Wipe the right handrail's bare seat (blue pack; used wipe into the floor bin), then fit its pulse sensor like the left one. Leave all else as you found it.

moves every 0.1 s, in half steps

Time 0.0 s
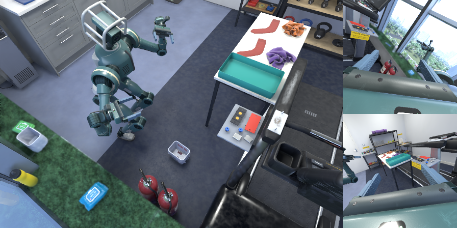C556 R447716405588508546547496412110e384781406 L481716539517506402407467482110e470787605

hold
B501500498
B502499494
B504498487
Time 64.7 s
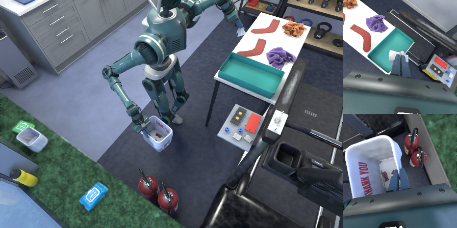C556 R455793399534588468432500427005e397730479 L598683525567574494490500400002e592664594

B503499496
B503498495
B504498494
B505497493
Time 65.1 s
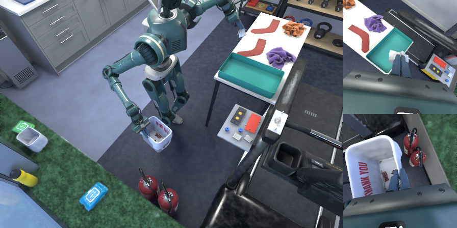C556 R453793398534588467431500428005e397730479 L599683522567574493489500401002e593664591

B506497491
B506497490
B506497490
B507496489
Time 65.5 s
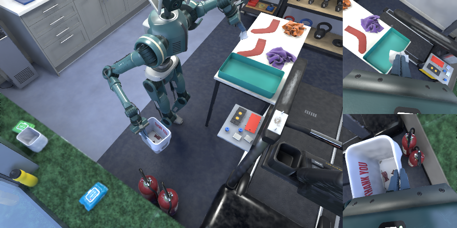C556 R451794396533588466429500430005e397730479 L600683517566574491486500401002e596664585

B508496488
B508496487
B508496487
B509495486
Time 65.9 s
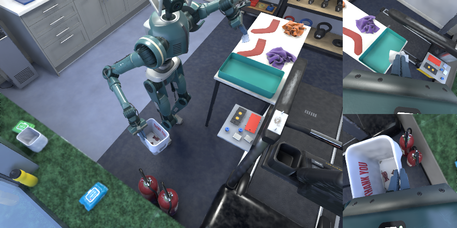C556 R448793394532588465426500433005e397730479 L602683509566574488482500402002e600664578

B509495486
B509495485
B509495485
B510494485
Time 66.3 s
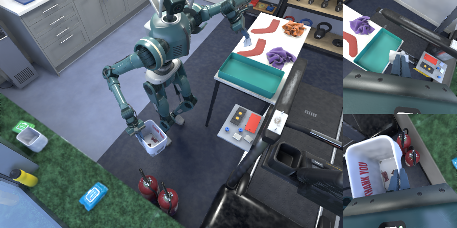C556 R445793392530588464423500436005e397730478 L603683500566574486478500402002e604664568

B510494485
B510495485
B510495485
B510495484
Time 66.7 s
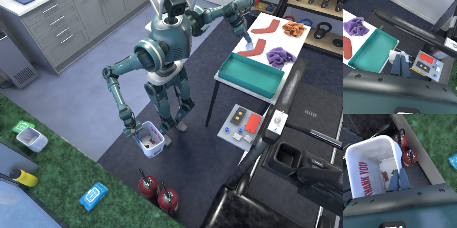C556 R441793390529588462421500439005e397730478 L604683490565574483474500403002e608664559

B509495484
B509495485
B509495486
B509495487
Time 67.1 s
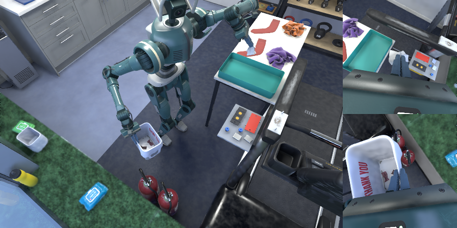C556 R437793388527588461418500443005e397730478 L604683481564574480470500405002e612664549

B508495487
B508496487
B508496488
B507496489
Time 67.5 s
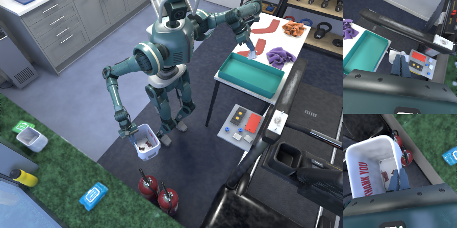C556 R433794386525588460416500446005e397730478 L604683472563574477466500406002e614664540

B506497490
B506497491
B506497492
B505497492
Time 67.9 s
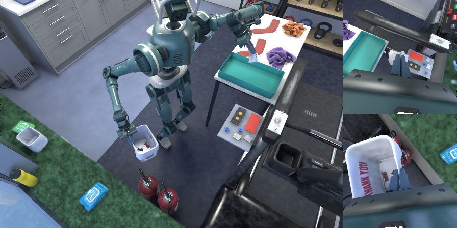C556 R431793385524588460414500448005e397730477 L604683467563574476463500407002e616664534

B504498493
B503498495
B502499496
B502499497
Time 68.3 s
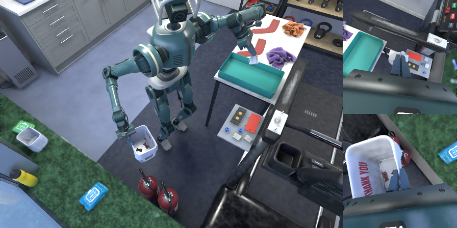C556 R429794384523588459413500450005e397730477 L604683463562574475462500408002e617664531

hold
hold
B500500499
B501499498
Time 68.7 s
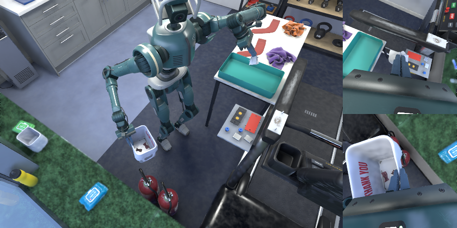C556 R429794384523588459413500450005e397730477 L604683462562574474461500408002e617664530

B502499496
B503499495
B504498494
B505497493
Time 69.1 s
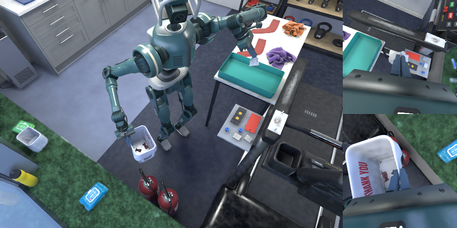C556 R428793384523588459413500451005e397730477 L603683460562574473460500408002e618664527

B506497492
B506497490
B507496489
B507496488
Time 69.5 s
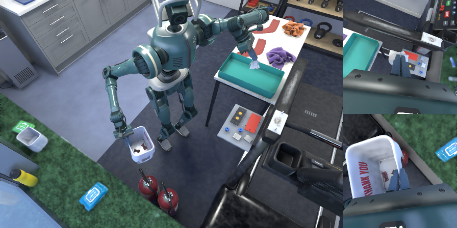C556 R425793383522588458411500454005e397730477 L603683454561574472458500409002e619664520

B508496488
B508496487
B509495486
B509495486
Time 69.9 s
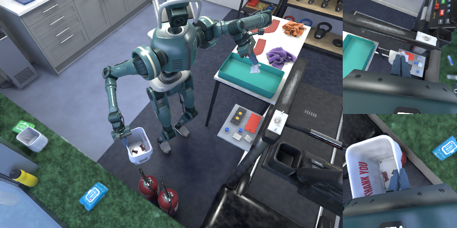C556 R421793381520588457410500457005e397730477 L602683446560574469454500411002e621664512

B510495485
B510495485
B510495485
B509495485
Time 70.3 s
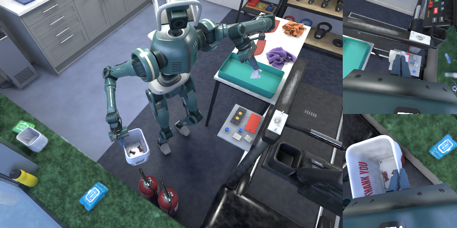C556 R418793380518588457408500461005e397730477 L601683437559574467451500413002e622664501

B509495485
B509494485
B510495485
B509495485
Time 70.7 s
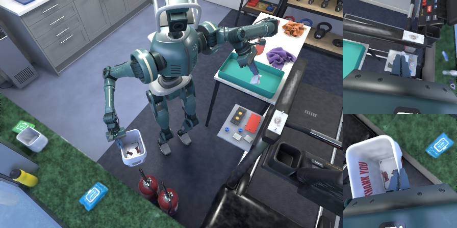C556 R413793379516588456406500465005e397730476 L598683428557574465447500415002e623664491

B509495486
B508495487
B508496488
B507497489
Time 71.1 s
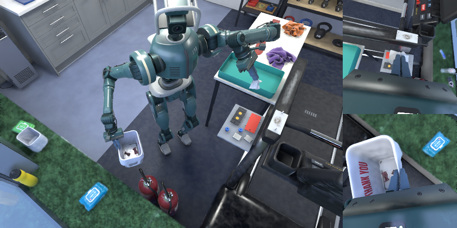C556 R409794378514588455405500469005e397730476 L596683419555574462443500418002e623664482

B507497490
B506497491
B505497492
B504497493
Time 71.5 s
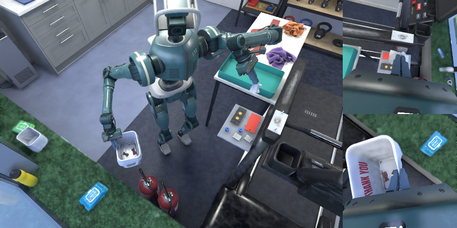C556 R406794378513588455404500472005e397730476 L594683413554574461441500419002e623664475

B504498494
B503498495
B502499496
hold
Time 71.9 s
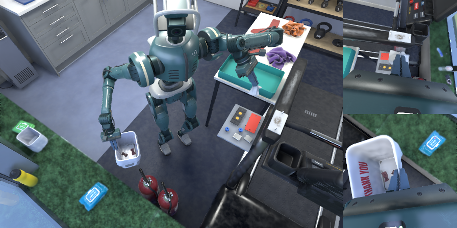C556 R405794378512588455404500473005e397730476 L593683410554574460440500420002e623664472

hold
hold
hold
hold
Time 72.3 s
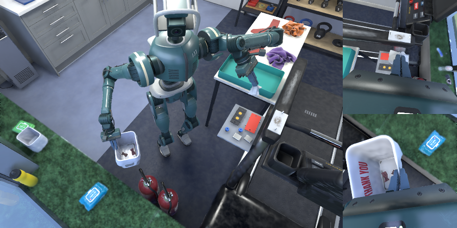C556 R405794378512588455404500473005e397730476 L593683410554574460440500420002e623664472

hold
hold
hold
hold
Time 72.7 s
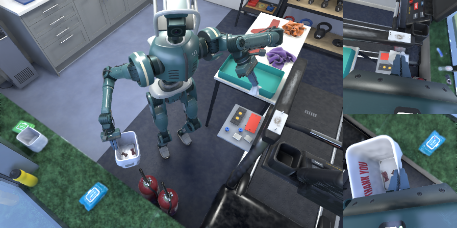C556 R405794378512588455404500473005e397730476 L593683410554574460440500420002e623664472

R511490493e511516497 L504512493e500496504
R525478482e522532490 L508528486500498500500e499492509
R544462466e516536474 L516548474498496499500e498488508
R559450456e498530457 L520566463498494499500e498490503
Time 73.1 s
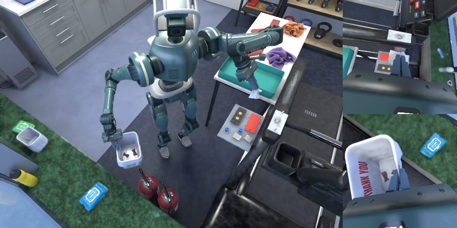C556 R410789374512588454404500474005e400735474 L595688407555574460441500419002e623662473

R569442448e490528440 L524576456498494499500e499506490
R574438444e485522425 L527578456498496499500e502524480
R577436442e475514410 L538568457498496499500
R575438445e477512402 L548552459
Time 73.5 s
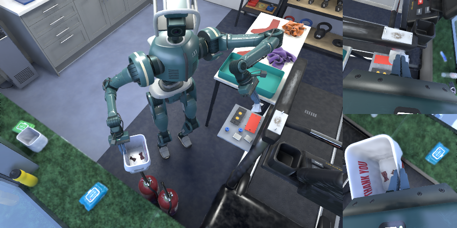C556 R423778364512588455404499474005e396739458 L600702399556573462444500417002e623666470

R578438449499498497500e489514398 L564530464500498500500
R582440454499496497500 L571512468
R591446466500490500500 L561502476
R598452477500486500500 L540500484
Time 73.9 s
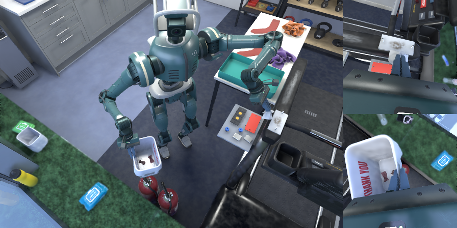C556 R442765353513588455405499470005e395741436 L614708391557573463446500416002e625670472

R603454485501484498500 L520498494
R605456489499482497500
R607458490499480497500e545504403 L500500500
R607458490501480498500e551498400
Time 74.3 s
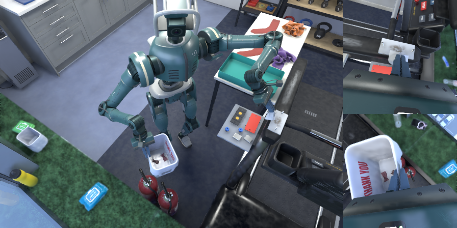C556 R464756350519588457409499459005e401741414 L617708390557573463446500416002e625670473

R604458491501482498500e548480398
R594460492499484497500e543472409
R571470494499486497500e533476434
R550480495499490497500e521478454
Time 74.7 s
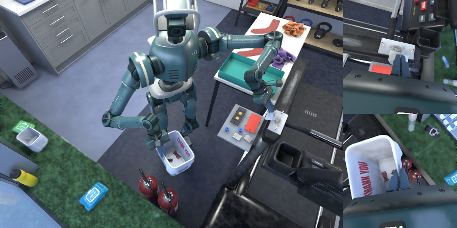C556 R483748348524588460414499448005e410737395 L617708390557573463446500416002e625670473

R524490498e509486477
hold
hold
hold
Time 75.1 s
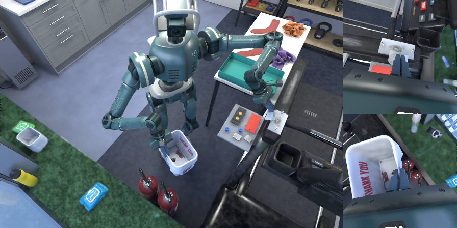C556 R486747348525588460415500447005e411735392 L617708390557573463445500416002e625670473

R500498500
hold
hold
hold
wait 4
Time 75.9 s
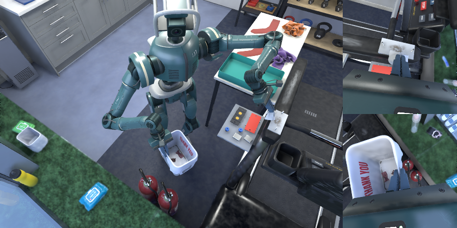C556 R486747348525588460415500447005e411735392 L617708390557573463445500416002e625670473

R503498499
hold
R500498500
hold
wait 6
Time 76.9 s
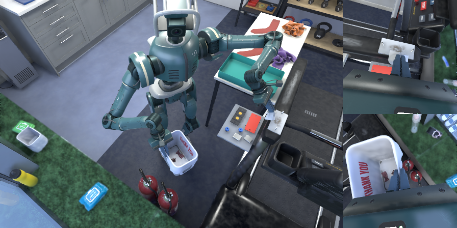C556 R486747348525588460415500447005e411735392 L617708390557573463445500416002e625670473

L518502497
L539506493
L560514490
L569524490
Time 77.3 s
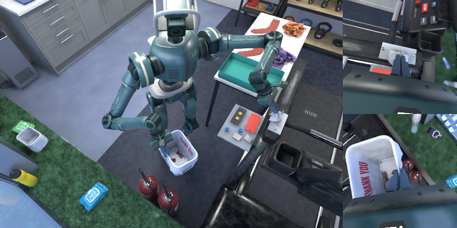C556 R486747348525588460415500447005e411735392 L624709388557573463446500416002e626672475

L553538497
L527550505e507518516
L511550509e504514512
L505544510e504514509
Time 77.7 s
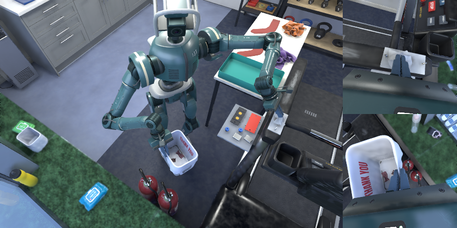C556 R486747348525588460415500447005e411735392 L632718388557573463446500416002e628676478

L507532511e503510511
L506518509e502506508
L495512497
L487512483
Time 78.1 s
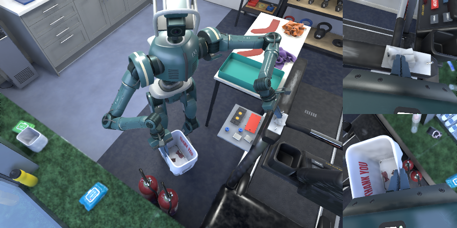C556 R486747348525588460415500447005e411735392 L633722389558572462446499416002e628677480

L478512468
L472512457
L469512455
L472512457
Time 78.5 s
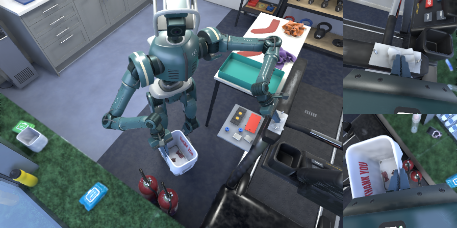C556 R486747348525588460415500447005e411735392 L628722382558572462446500416002e626677470

L485512467
L498512480
L517512499
L532512512
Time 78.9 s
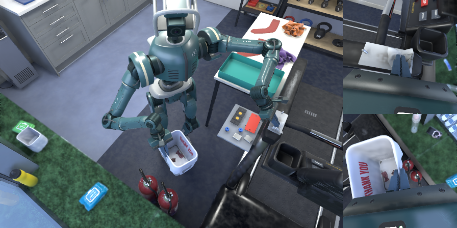C556 R486747348525588460415500447005e411735392 L627722377558572462445499416002e625677467

L539512528
L536512541
L533512546e511500547
L528512543
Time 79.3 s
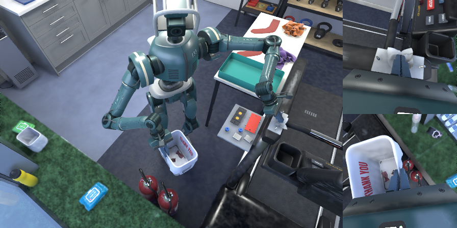C556 R486747348525588460415500447005e411735392 L634722384558572461445499416002e627677475

L515512533
L501512522
L482512503
L468512488
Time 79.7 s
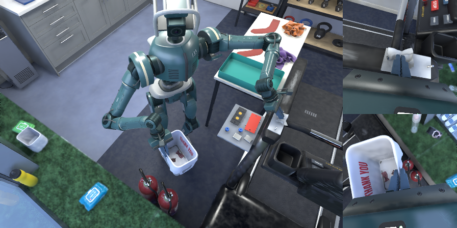C556 R486747348525588460415500447005e411735392 L634722388558572462446499416002e628677479

L462512470
L466512460
L470512456
L474512458
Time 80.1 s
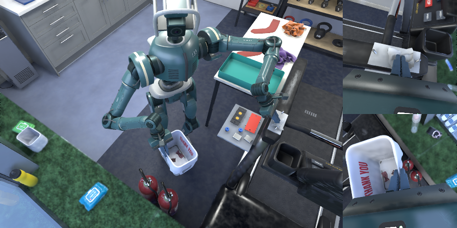C556 R486747348525588460415500447005e411735392 L627722381558572462446500416002e626677470

L488512469
L504512486
L521512504
L535512519
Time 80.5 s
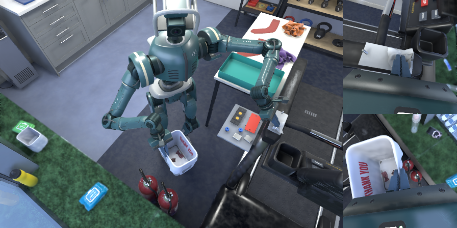C556 R486747348525588460415500447005e411735392 L627722378558572462445499416002e625677467

L539512533e510498537
L533512541
L530512544
L528510543
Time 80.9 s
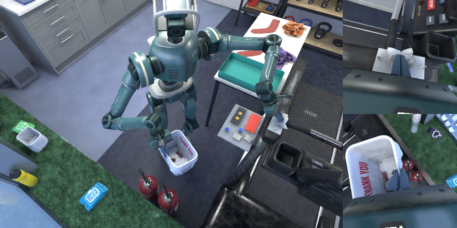C556 R486747348525588460415500447005e411735392 L633722384558572461445499416002e627677476

L515500530
L498486515
L480460502
L464434494
